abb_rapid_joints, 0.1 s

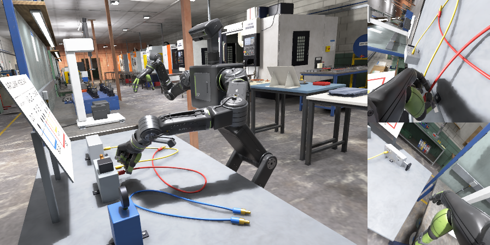R joints 2 66 55 130 -95 116 -159, 288 -422 255, 0 0 -100, 100 0 0, 96, tips 15 -12 123, 21 106 124, 4 106 125, -13 107 122, -28 104 102. L joints 68 50 -70 67 113 -58 -99, 607 290 44, 47 -2 -88, 4 100 0, 0, tips 18 -36 106, 19 -54 107, 6 -44 68, -10 -41 60, -22 -40 54. Torso joints 404. Base. Camera 746 1101 420, -42 -87 -25, -89 44 -7
T_ROB_R: MoveAbsJ [2.5,65.7,54.6,130.0,-94.8,115.8,-158.5], vmax, fine, tool0;
T_ROB_R: g_MoveTo 96.0;
T_ROB_R: Set_thumb [15.0,-12.0,123.1];
T_ROB_R: Set_index [21.1,105.7,124.2];
T_ROB_R: Set_middle [4.0,106.2,125.3];
T_ROB_R: Set_ring [-12.5,106.7,121.6];
T_ROB_R: Set_little [-28.1,104.4,102.2];
T_ROB_L: MoveAbsJ [68.3,50.5,-69.6,67.0,113.1,-58.4,-99.0], vmax, fine, tool0;
T_ROB_L: g_MoveTo 0.0;
T_ROB_L: Set_thumb [17.6,-35.7,105.7];
T_ROB_L: Set_index [19.5,-54.0,107.1];
T_ROB_L: Set_middle [6.5,-44.2,68.2];
T_ROB_L: Set_ring [-9.6,-41.2,59.6];
T_ROB_L: Set_little [-21.9,-40.0,54.0];
Set_torso [404.3];
Set_base [0.0,0.0,0.0];

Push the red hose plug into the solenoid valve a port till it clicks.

T_ROB_R: MoveAbsJ [2.4,65.6,54.7,130.1,-94.9,115.9,-158.6], vmax, fine, tool0;
T_ROB_R: Set_thumb [14.9,-11.9,123.1];
T_ROB_R: Set_index [21.1,105.6,124.3];
T_ROB_R: Set_middle [3.9,106.2,125.3];
T_ROB_R: Set_ring [-12.6,106.7,121.6];
T_ROB_L: MoveAbsJ [70.3,52.4,-71.4,70.1,114.0,-58.1,-97.2], vmax, fine, tool0;
T_ROB_L: g_MoveTo 10.9;
T_ROB_L: Set_thumb [17.6,-24.7,107.7];
T_ROB_L: Set_index [16.5,-71.0,107.1];
T_ROB_L: Set_middle [6.5,-44.2,74.2];
T_ROB_L: Set_ring [-9.6,-40.7,62.3];
T_ROB_L: Set_little [-21.1,-38.7,59.1];
